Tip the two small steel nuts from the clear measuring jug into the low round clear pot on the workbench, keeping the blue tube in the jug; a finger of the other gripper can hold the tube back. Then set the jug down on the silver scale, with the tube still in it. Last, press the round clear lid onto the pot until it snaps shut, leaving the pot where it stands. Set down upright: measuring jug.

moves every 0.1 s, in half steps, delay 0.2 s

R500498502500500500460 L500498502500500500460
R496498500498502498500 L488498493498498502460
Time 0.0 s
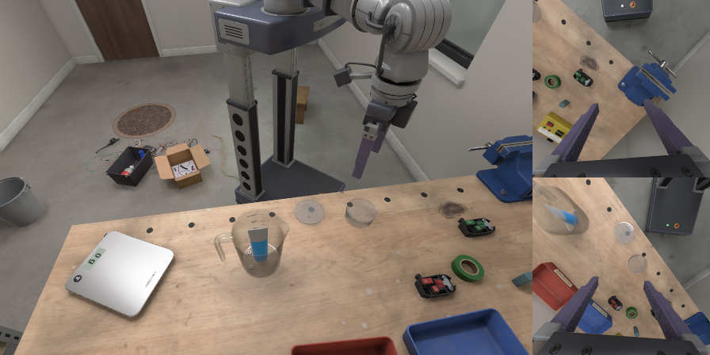C547 R547590343500600500561500579080e541528367 L670590373500600500561500580080e657528394

R490498495496504496500 L471498478496496506460
R480496491496506494500 L446496459493494510500
R471496486494508492500 L425496444489492513500
R465496484492510492500 L409494435489490515500
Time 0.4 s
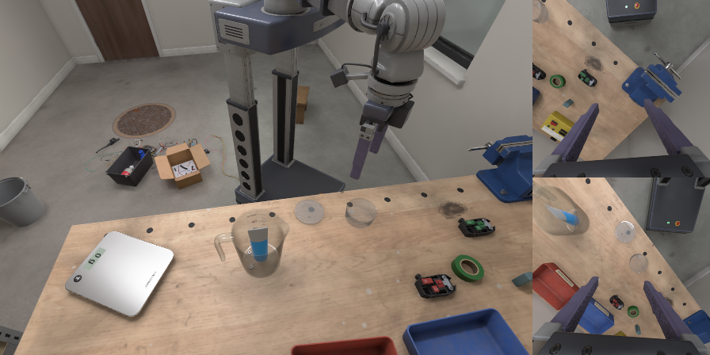C547 R545590341503600499563499578072e538528367 L664590369496600498559504581080e654528392

R463494486490510491500 L405492437489490517500
R463494486491510489500 L403490439489490517500
R463494486491512489500 L403490441489490519460
R465494484490512491500 L401488443491488520466
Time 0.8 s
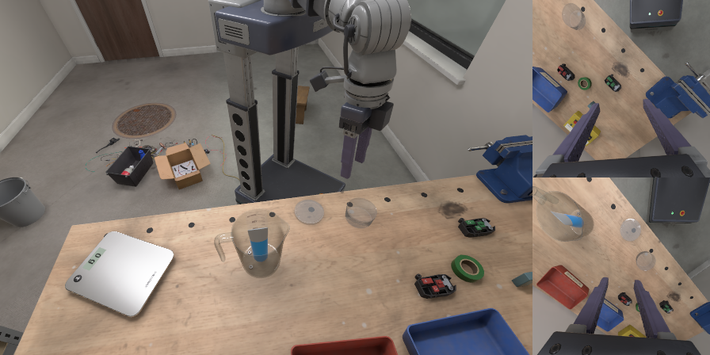C547 R538590338509599492568499573040e529528368 L645589355486598490551516584068e643528384

R463492486490512491500 L401486445493488520500
R461490486488512491500 L399484448495490520500
R461490488488510491500 L398482452495490522500
R463490488490510491500 L396482454495490522500
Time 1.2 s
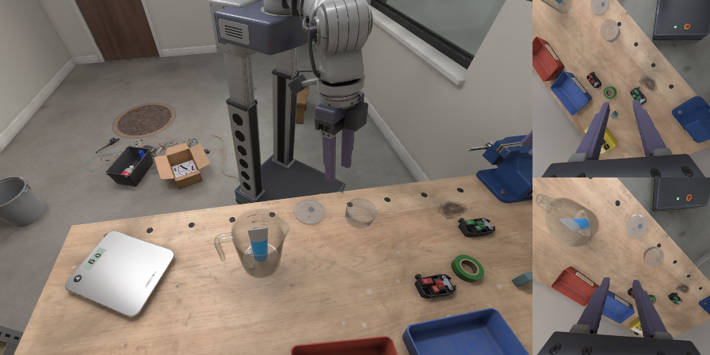C547 R530589334515598484574500567040e519528369 L624587344473595484542526587034e631528377

R461490488490512493500 L398480456497490522500
R458490490488514493500 L394478458497490524500
R458488490488512493500 L394476462499490524500
R458488490488512491500 L396476466501490524500
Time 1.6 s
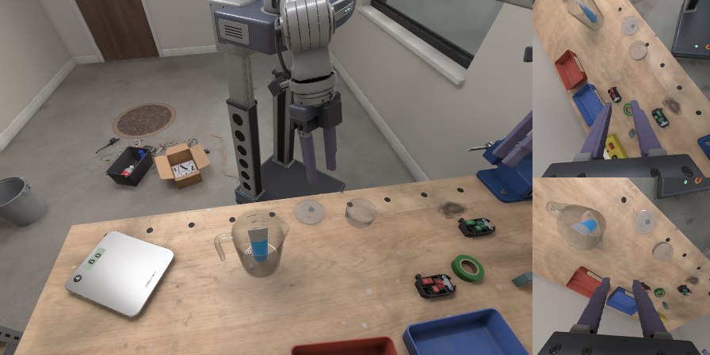C547 R521588332518595476579500561040e511528372 L602584334460590480530534589034e619528371

R456486490488512493500 L394474468501492524500
R454486492488514493500 L391472470501492524500
R454486494488514493500 L393470474503492524500
R454484494488514493500 L391470476505492524500
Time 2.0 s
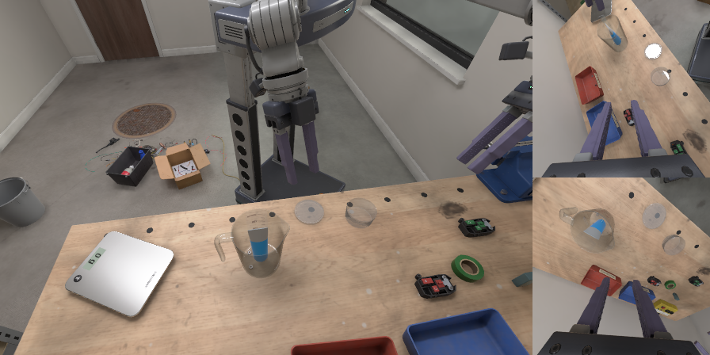C547 R513586329520592468584501555040e504528374 L582580328449583478520537591034e610528367

R452484493488514493500 L393468478505492524500
R452484493488514495500 L391466480507492524500
R450484495488514495500 L393466484509492527500
R450482497488514495500 L391464486509494527500
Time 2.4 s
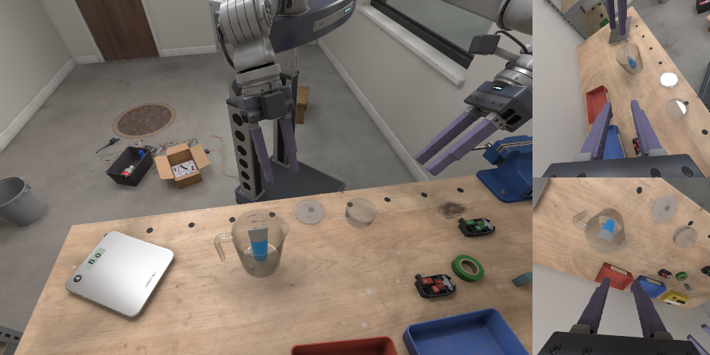C547 R502583328521588457590500545040e494528379 L557574323436573478507535593034e593528362

R448482497486514495500 L392464490509494525500
R448480499486514495500 L390462492511494527500
R448480499486516495500 L390460494513494527500
R446480501488516495500 L394460496513496527500
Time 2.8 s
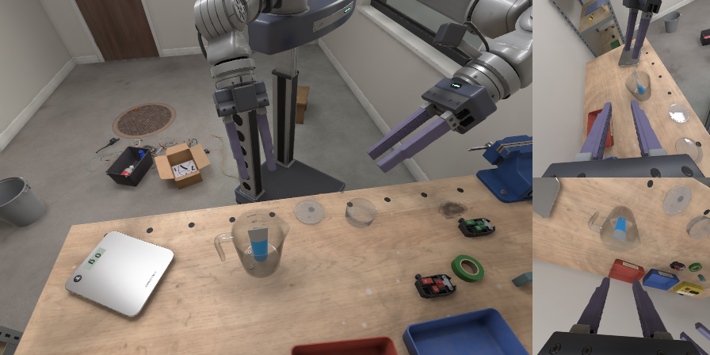C547 R493580327519584449593501537040e488528383 L537568321426564479498529596034e583528359

R446480503488516495500 L394458500515496527500
R444478505486516497500 L394456504515496527500
R444478507486516497500 L394456506517496527500
R448480507488516497500 L401458509517498525500
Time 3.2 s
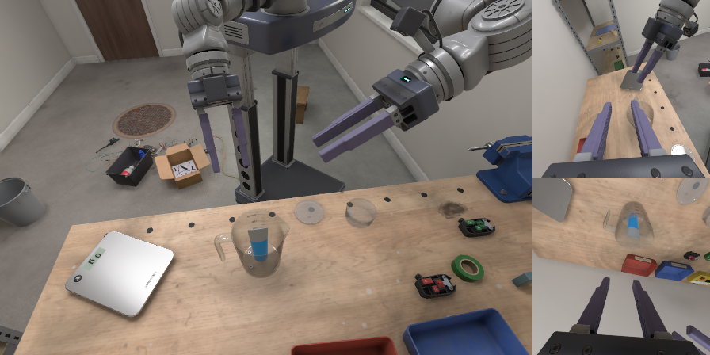C547 R480576327515577438597500524040e479528389 L511559320415550483490516598034e565528356

R452482507488514497500 L415462507515500521500
R462484506490510499500 L436468507511500517500
R470486506492508500500 L448472507509500515500
R484488505496506500500 L468478506508498508500
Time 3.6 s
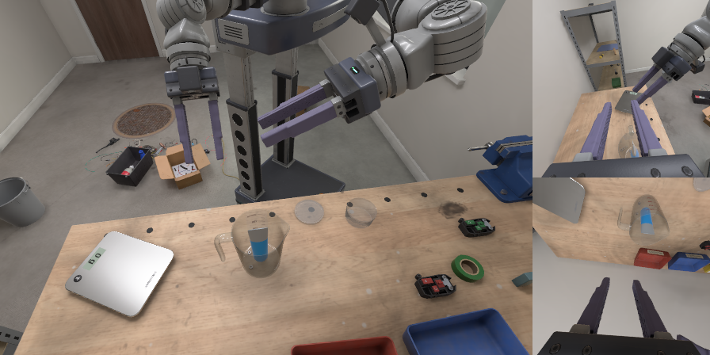C547 R469573329510572431599500515040e474528394 L493553322409539487488504599034e552528355

R494492504 L488488503504500504500
L500494502500500502500
hold
hold
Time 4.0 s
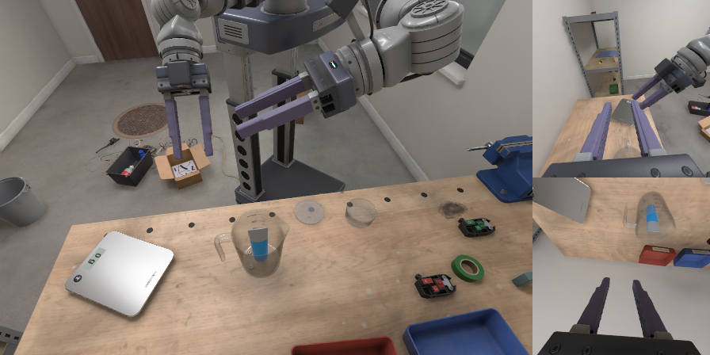C547 R467572329509571430599500513040e473527396 L489550322407536488487500599034e549527355

hold
hold
hold
R504496502
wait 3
R502500502 L502500502
R502508502e500512500 L502508502e498512498
R502520502e500524500 L502520502e498524498
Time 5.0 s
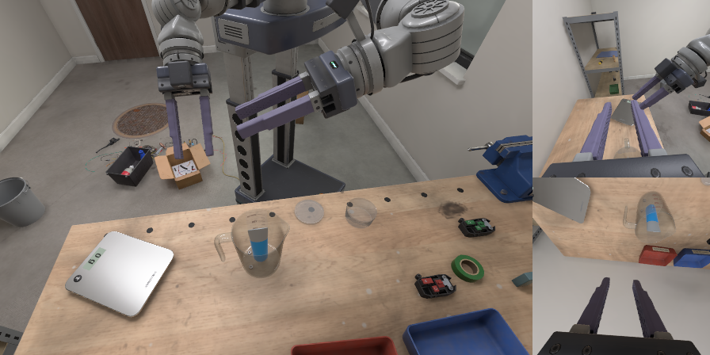C547 R467572329509571430599500513040e473528396 L489550322407536488487500599034e549528355

R502532500e498536498 L502534502e498536498
R502544500e498544496 L502544502e498544498
R502554502e498548494 L502554500e496548498
R502554502e500546494 L502556500e496546496
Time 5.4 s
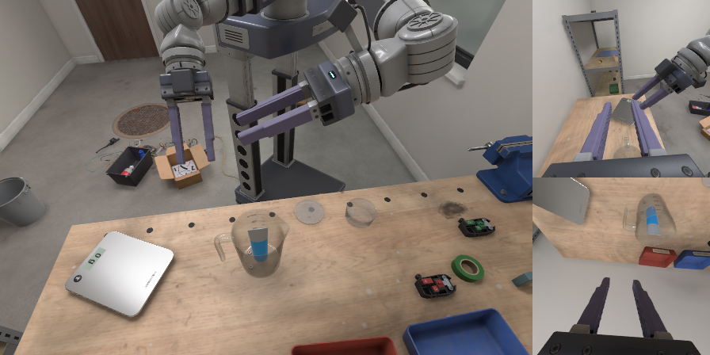C547 R467578329509571430599500513040e473534396 L489556323407536488487500599034e549534355

R502552502e500546494 L502554502e496546498
R502548502e500546498 L502548502e498546498
R502550502e498546498 L502548502e498546498
R502550502e498546498 L502548502e498546498
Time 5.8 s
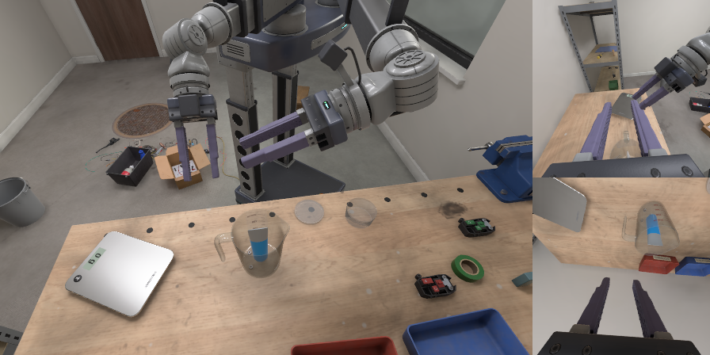C547 R467588329509572431599500513040e473544395 L489567322408537488487500599034e548544355

R502552500e498546496 L502552502e498546498
R502548500e498546498 L502548502e498546498
R502548502e498546498 L502548502e498546498
R502548502e498546500 L502548500e500546498
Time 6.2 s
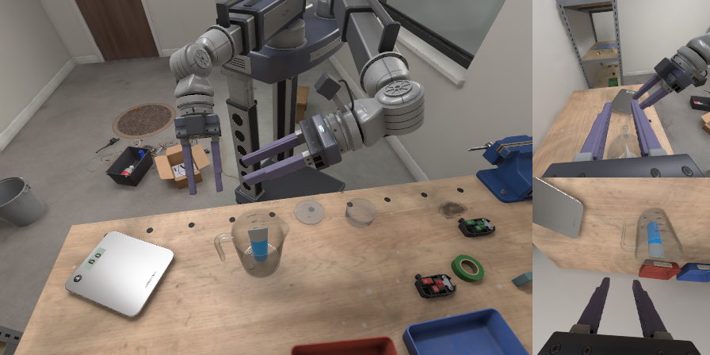C547 R467599329509572431599500513040e473554395 L489577322408537488487500599034e548554355

R502550502e498546498 L502548500e498546498
R500550500e498546496 L502550502e498546498
R502548502e498546498 L502548502e500546498
R502542502e498546502 L502542502e500546498
